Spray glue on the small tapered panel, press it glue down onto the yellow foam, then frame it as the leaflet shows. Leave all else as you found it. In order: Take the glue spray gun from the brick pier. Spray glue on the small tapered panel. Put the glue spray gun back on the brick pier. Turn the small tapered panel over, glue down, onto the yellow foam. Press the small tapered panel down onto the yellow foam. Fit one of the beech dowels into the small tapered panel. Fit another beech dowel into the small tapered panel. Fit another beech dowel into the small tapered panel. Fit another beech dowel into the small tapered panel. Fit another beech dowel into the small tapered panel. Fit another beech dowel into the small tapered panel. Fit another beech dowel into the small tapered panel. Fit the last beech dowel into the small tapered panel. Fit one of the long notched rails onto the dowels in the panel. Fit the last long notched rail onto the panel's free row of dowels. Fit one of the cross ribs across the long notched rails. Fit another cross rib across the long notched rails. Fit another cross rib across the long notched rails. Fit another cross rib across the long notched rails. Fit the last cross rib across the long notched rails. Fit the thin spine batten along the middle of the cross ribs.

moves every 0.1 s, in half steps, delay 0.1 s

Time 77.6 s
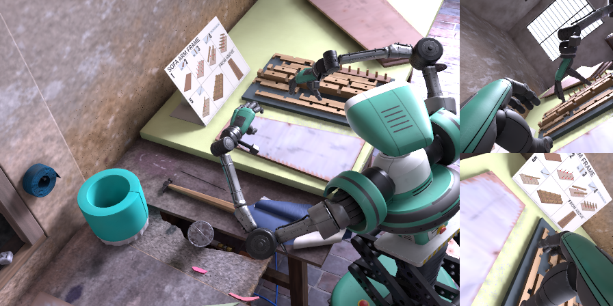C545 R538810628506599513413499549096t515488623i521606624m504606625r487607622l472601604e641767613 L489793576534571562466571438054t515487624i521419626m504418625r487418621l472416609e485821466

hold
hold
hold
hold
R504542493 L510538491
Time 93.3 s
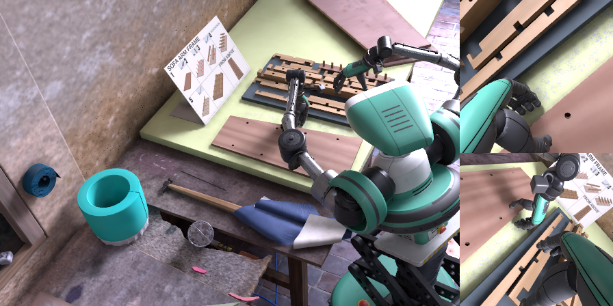C545 R583811628499600499403500525096t515488623i521604625m504606625r487607622l472603603e684790609 L529843621472583451459444428048t515485624i521422626m504422625r487421621l473419609e518799547

hold
hold
L500498500
hold
R496500494t500506502i500497501m500497500r500497500l500497501 L500492500t500497500i500503500m500503500r500503500l500503500e502486501
R473508467t500512502i500492501m500492500r500492500l500493504 L500460500500498500500t500495500i500506500m500505500r500505500l500505500e506464500
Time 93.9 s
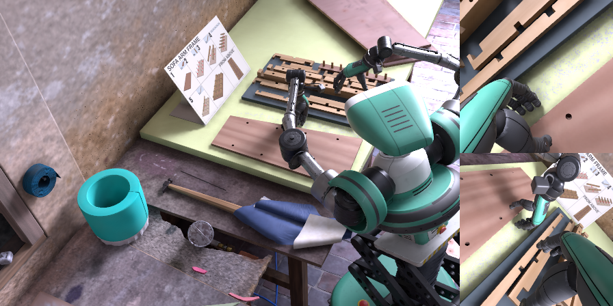C545 R583811628499600499403500525096t515488623i521604625m504606625r487607622l472603603e684790609 L529844621472583451459444428048t515485624i521422626m504422625r487421621l473419609e519798547

R450514436t500515501i500488501m500488500r500488500l500490505 L494428498503496499500l500505500e506452496
R439518420m500488500r500489500l500489504 L472426490511486498500t500496500i500505500m500505500r500504500l500505500
R438518417t500509499i500496498m500488500r500488500l500490503 L445446483520476498500t500497500m500504500r500504500l500504500
R438520417t500510500i500495499m500488500r500488500l500490501 L425476478527466496500t500497500
R435518418499498502500t500514500i500491499m500488500r500488500l500488500 L417494476529462495500t500497500i500503499m500501500
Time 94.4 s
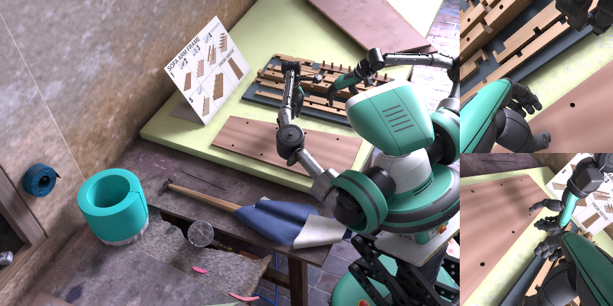C545 R569815611500600499403500525070t515506624i521591626m504589625r488590622l472587609e673783614 L522830619479587456468452418035t515479624i521430626m504429625r487428621l473427609e509791539

R437518419t500513500i500489500m500488500r500488500l500489500 L414504473531460496500t501486497i500509498m500503499
R439520420t500510500i500489500m500488500r500488500l500495500e427462511 L414506473533460497500t500499500i500501500m500501500
R441526420t500508500i500488500m500493500r500493500l500495500e422460505 L414504473533460497500t500490498i500504499m500504499
R443534425t500502500i500490500m500495500r500495500e421466502 L414506473531460496500t499506502i500495501m500499501
R459546448t500502500i500494500m500497500r500497500 L414508473531460496500
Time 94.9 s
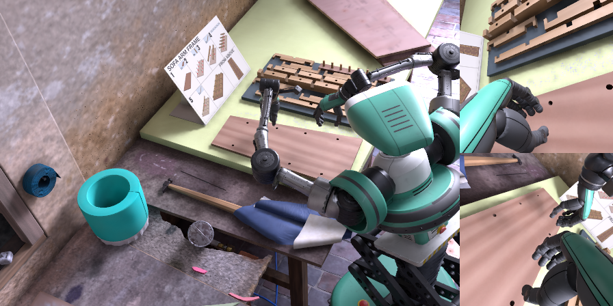C545 R553822591500600499403500524037t515522625i521574626m504573626r488573622l472575609e653774617 L500831614494598479501479402022t516470623i521435624m504432625r487429621l473428609e490797516

R478558471t500503499 L418510474531462496500
R494564487t501516496i500493498m500495498 L437530480524470498500t500503500
R499558496499500502500t500503500i500497500m500499500 L460544488515480499500
R501536498t499497501i500501500 L480536495506490500500
Rt499492502
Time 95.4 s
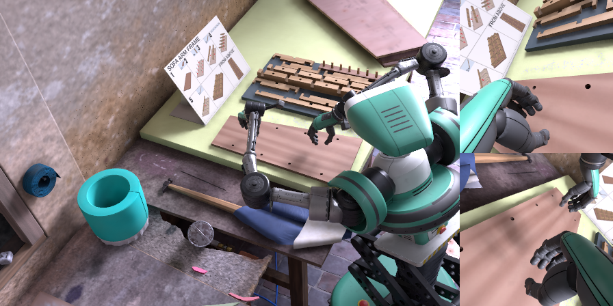C545 R548836585500600499403500524023t516530623i521567625m504569625r488571622l472573609e647777619 L484838610500600499526499404031t515476624i521431625m504430626r487429621l473428609e484804502

R502500501i500502500
R502498501 L503498499500500500500
hold
R500502500 L500502500
R501514503 L500514500
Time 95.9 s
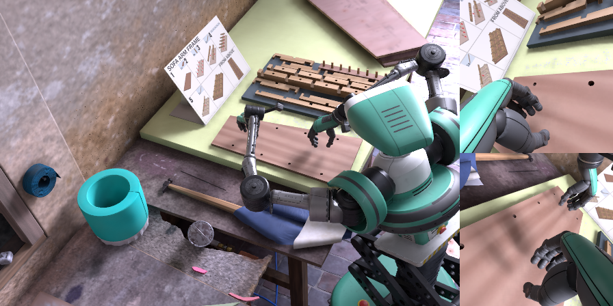C545 R548837585499600499403500524031t515524624i521570625m504570625r488571622l472573609e647778619 L484839609500600499527499404031t515476624i521431625m504430626r487429621l473428609e484804502

R501528504e497508503 L499528497
R501530504e495508502 L499534497
R501526503e499508504 L499530497
R502520501e497504501 L500520500
R500516500e494502500 L501518498
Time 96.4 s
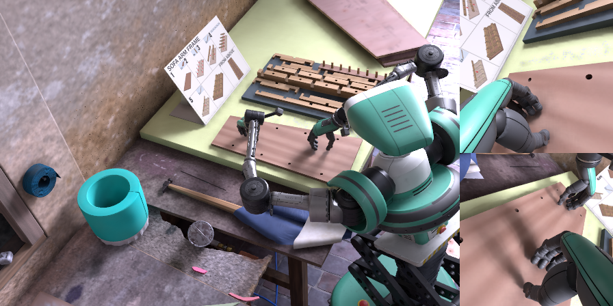C545 R548843586499600499403499525031t515524624i521570625m504570625r488571622l472573609e646779619 L483845609499600500527500404031t515476624i521431625m504430625r487429621l473428609e484806502

R500518500e495508502 L500524500
R500522500 L500528500
hold
R499522502t502499501
Lt501501501
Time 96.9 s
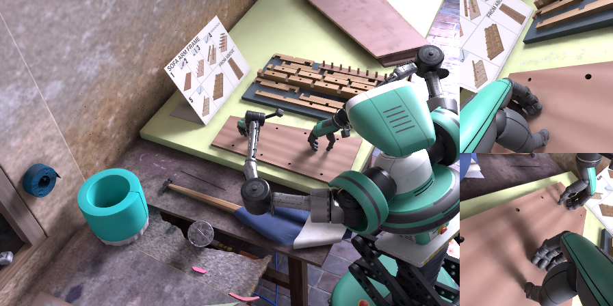C545 R548843586499600500403499525030t513524624i521570625m504570625r488571622l472573609e646780620 L484845609499600500527501404031t514476624i521430625m504430625r487429621l473428609e484806502

Rt503498501m500501500
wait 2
Rt504498501 L497528501t502501501
hold
Ri501500500 Lt502502501
Ri501500501
Rt505497502
hold
Lt502502501
Rt505497501i500501500 Lm499499500
Lt503502502
hold
Li501499501
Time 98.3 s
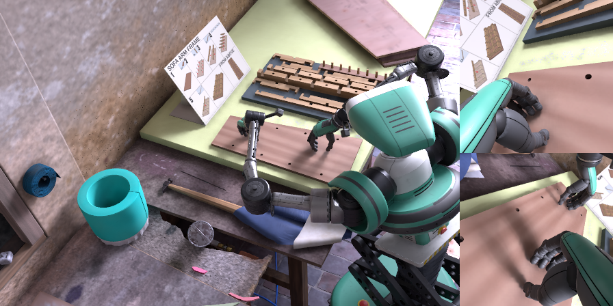C545 R548843586499600499403500524030t514524625i522569626m504570625r488571622l472573609e646780620 L484845609500600500527500404031t515475625i521430625m503430625r487429621l473428609e484806502

Rt505496500 Lt503503501i500499500m501500500
Ri499501500 Li500500499
Lt503504500i499501499
Ri499502500
hold
Rt504498501i500501500 Lm500501500
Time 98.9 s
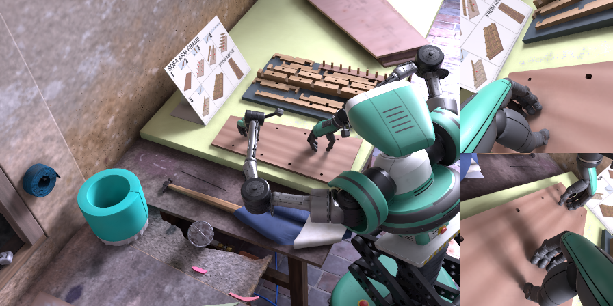C545 R548843586499600500403499524031t514524624i521569625m504571625r488571622l472573609e646780620 L483845609500600500527500404031t515476624i521430625m504430625r487429621l473428609e484806502

Rt502506499i500497499m500498499
Rt502514497i500492498m500496499
Rt502521495i500489498m500494499 Lt502504501
Ri500491498m500496499
Rt503516497i500497500 Lt503505501
Rt501501500i500503501m500501501
Rt499481505i500514504m500508503 Lt502505501m499500500
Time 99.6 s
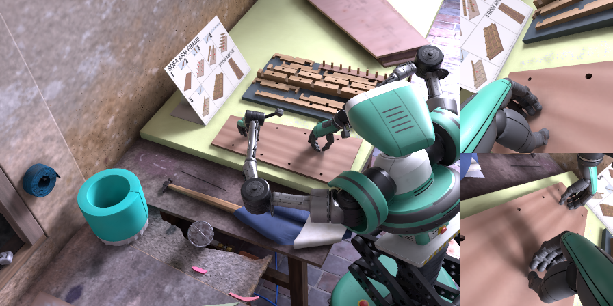C545 R548844586499600500403499524002t516543619i521557622m504563622r488571622l472573609e646780620 L483845609500600500527500404030t516475624i521430625m504431625r487429621l473428609e484806502

Ri500517504m500510504
Rt498481504i500519504m500511504 Lt502506501m499499500
Rt498483503i500517503m500509503 Lt502506501m500499500
R501510503t498485503m499506503r500498500l500498500 L500518500
R501480504m499506502r500499500l500499500 L500484500i501500501
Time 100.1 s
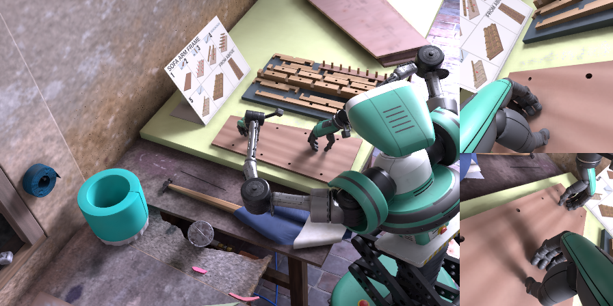C545 R548843586498600500403498524026t515529623i521570625m504570625r488571622l472573609e646780620 L483845609499600500527500404030t516475624i521430625m503430625r487429621l473428609e484806502

R499448504t500504500i500498500m500499500r500498500l500498500 L500450500t501507502e500474500
R499420502t502521495i500485497m500493497 L501416498502502501500t499501500e501460503
R503414499t503533489i500479495m501489496 L503410486501502498500t498497499
R502418501501502498500t500497501i500498500m500498500e507468486 L503422467501506490500t498495499
R497420501i500505502e505470487 L495442446500510481500
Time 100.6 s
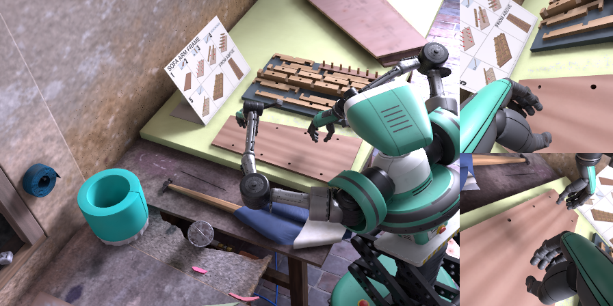C545 R549827586499600499403499524003t516544619i521561623m504565623r488569622l472571609e649774617 L484829608501600499526499403034t516479625i522430626m504430625r487429621l473428609e484799501

R497420501e503472486 L492466419502514471500
R498430499e502478488 L495484399502518465500t500499500
R500458500 L495492391500520462500
R500488500 L495494392500520464500
L494494394500520462500
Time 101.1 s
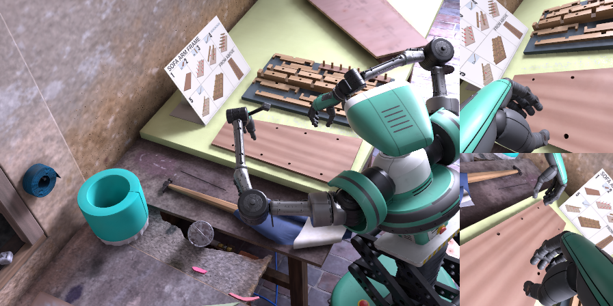C545 R548811586500600499403500525027t515526625i521568626m504568625r488569622l472571609e650769614 L483821584527596499511496401031t515476624i522430626m504430625r487429621l473428609e481803480

L495496392500520462500
L495496391500522462500
L497496393500522462500
L495496392500520462500
L495496405501518466500
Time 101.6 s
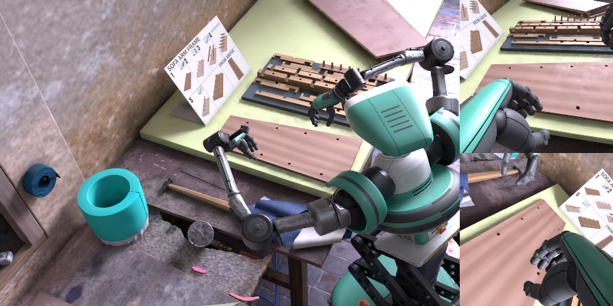C545 R548811586500600499403500525027t515526625i521568626m504568625r488569622l472571609e650769614 L484819557556583493492497400031t515476624i522430626m504430625r487429621l473428609e485806462

L498498444501510479500
L500500481
hold
hold
hold
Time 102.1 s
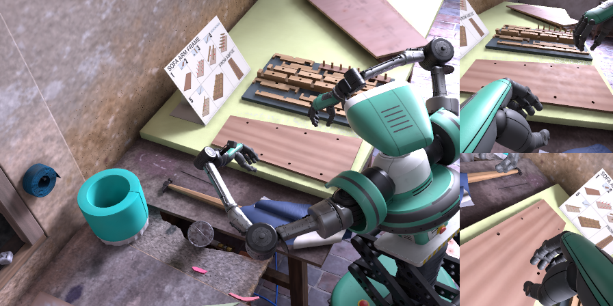C545 R548811586500600499403500525027t515526625i521568626m504568625r488569622l472571609e650769614 L483818547565575490486499401031t515476624i522430626m504430625r487429621l473428609e486806458

hold
L498502499
L498504499
hold
hold
hold
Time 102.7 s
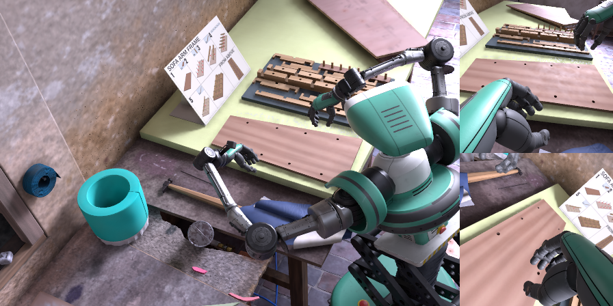C545 R548811586500600499403500525027t515526625i521568626m504568625r488569622l472571609e650769614 L483819547565575489486498401031t515476624i522430626m504430625r487429621l473428609e486806458

B501502502
B503512510
B507526521
B509536529
B509535530
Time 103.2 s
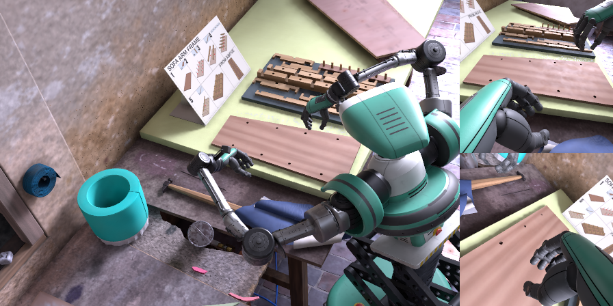C545 R535811579500600499402500520027t515526625i521568626m504568625r488568622l472571609e635769612 L472818536566575493491498400031t515476624i522430626m504430625r487429621l473428609e479806448

B506524521
hold
L514492507
hold
hold
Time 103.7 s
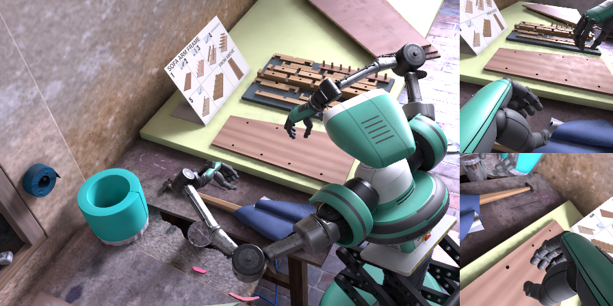C545 R527811574500600499401500516027t515526625i521568626m504568625r488568622l472571609e625769610 L466818528566575495495498400031t515476624i522430626m504430625r487429621l473428609e475806440

hold
hold
hold
hold
hold
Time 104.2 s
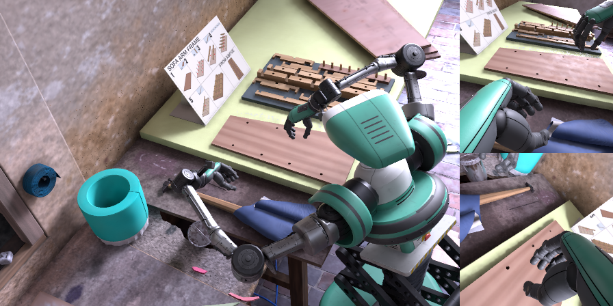C545 R526811573500600499401500516027t515526625i521568626m504568625r488568622l472571609e625769610 L465818528566575495495498400031t515476624i522430626m504430625r487429621l473428609e475806440

hold
Rt500499500i500501500
Rt500492501i501510502m500505501r500496498
Rt500479502i502521502m501517502r501482487l503488496
Rt500469499i502531499m502530501r502472468l506475483
Rt500470497i502527497m502532499r502477456l507469461
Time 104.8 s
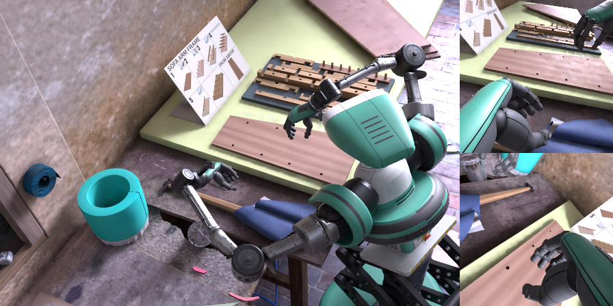C545 R526811573500600499401500516053t515513627i522583628m504578627r488557614l474564607e625769610 L465819528566575495495498400031t515476624i522430626m504430625r487429621l473428609e475806440

Ri501517497m502522498r502489462l504481460
Ri501507498r501499476l501494470
Rl500500489
hold
R502500505t500506501i500498500m500498499r500500498l500500497
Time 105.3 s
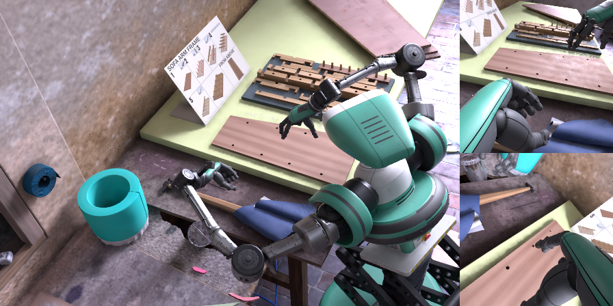C545 R526811573500600499401500516096t515488623i524603625m507606626r490540567l479538563e625769610 L465819528566575495495498400031t515476624i522430626m504430625r487429621l473428609e475806440

R513502543500510500500t500512501i500493500m500493500l500501497e520530515
R526506589500522500500t500515501i500490500m500488500
R536510618500528500500t500513500m500487500
R539508621500528500500t500512500i500492499m500488500
R537508621500528500500t500513500i500489500m500488500
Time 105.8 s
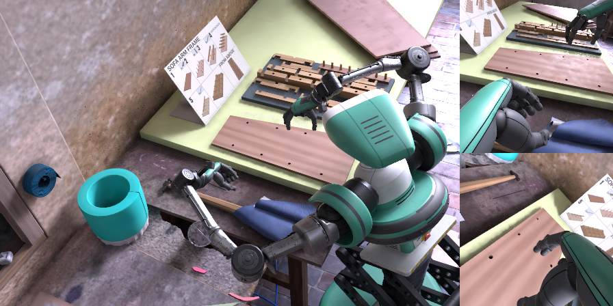C545 R532812592500600499405500531073t515505624i524592626m507593625r490540566l479539560e636778614 L465819528566575495495498400031t515476624i522430626m504430625r487429621l473428609e475806440

R535508620501528498500t500515500i500489500m500488500e547526499
R535508620503528499500t500513500i500488500m500488500e539520497
R537508619503528499500t500510500i500488500m500488500e535522497
R537510619502528501500t500502500i500488500m500489500e528520497
R537510619502528501500t500502500i500495500m500495500e520518498
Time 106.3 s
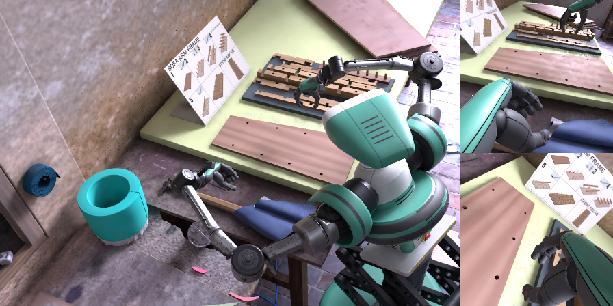C545 R541815623500600499416500554036t515523624i524574626m507574625r490540566l479539560e646785613 L465819528566575495495498400031t515476624i522430626m504430625r487429621l473428609e475806440

R535508620501528498500t500499500m500499500e513514500
R535508620501528498500t501510498i500495499m500496499r500501499l500500499e506508500
R536508618502528501500t500501500i500498500m500498500r500501500e499506502
R536508618502528501500t500507499i500496499m500496499e492504504
R535508620503528499500t500497501i500501501m500500501e485502506
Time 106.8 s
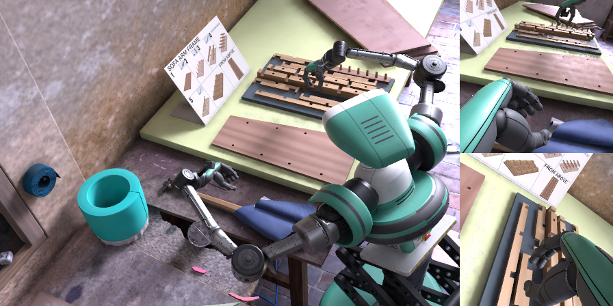C545 R551818654500600499432501573026t515527624i524568625m507568625r490541566l478539559e647787613 L465819528566575495495498400031t515476624i522430626m504430625r487429621l473428609e475806440

R535508620503528499500i500501500l500500501e478502507
R534508617502528501500e472496507
R534508617502528501500t500499500
R533506619503528499500
R533510619503528499500
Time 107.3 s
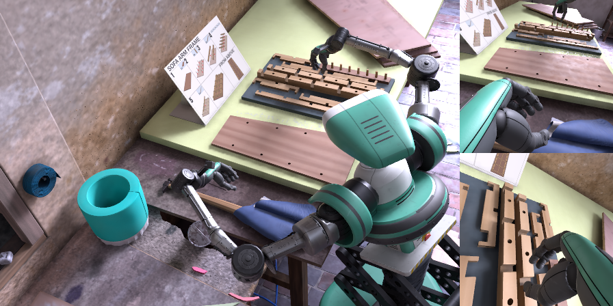C545 R561820686500600498452501588028t515525624i524568625m507568626r490541566l478539560e638787616 L465818528566575495495498400031t515476624i522430626m504430625r487429621l473428609e475806440

R530510610504526501500
R527512600504522501500
R521520581503518499500
R513542553503514499500
R505546529
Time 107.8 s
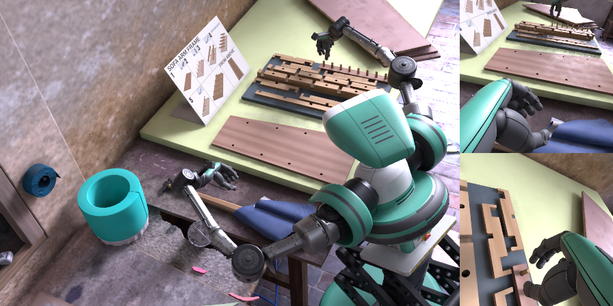C545 R569825711500600498471502596028t515526624i524568625m507568626r490541566l478539560e620790618 L465819528566575495495498400031t515476624i522430626m504430625r487429621l473428609e475806440

R500526513
R497504503
hold
hold
hold
